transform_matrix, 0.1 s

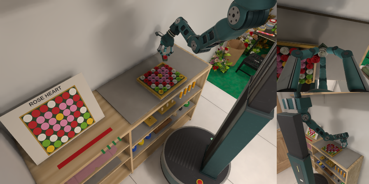R 462 -320 868, 9 -8 -99, -68 -73 -1, 25, tips 0 -21 152, 18 10 152, -18 10 152. Base. Camera 129 765 1731, 29 -58 -76, -89 -45 0
matrix: 0.728 -0.679 0.095 0.462 -0.675 -0.734 -0.078 -0.320 0.123 -0.007 -0.992 0.868; gripper: 0.025; thumb: 0.000 -0.021 0.152; index: 0.018 0.010 0.152; middle: -0.018 0.010 0.152
base: 0.000 0.000 0.000

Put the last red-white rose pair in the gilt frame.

matrix: 0.530 -0.845 0.069 0.460 -0.844 -0.533 -0.056 -0.306 0.084 -0.029 -0.996 0.866; gripper: 0.010; thumb: 0.000 -0.006 0.144; index: -0.001 -0.003 0.140; middle: 0.001 -0.002 0.141
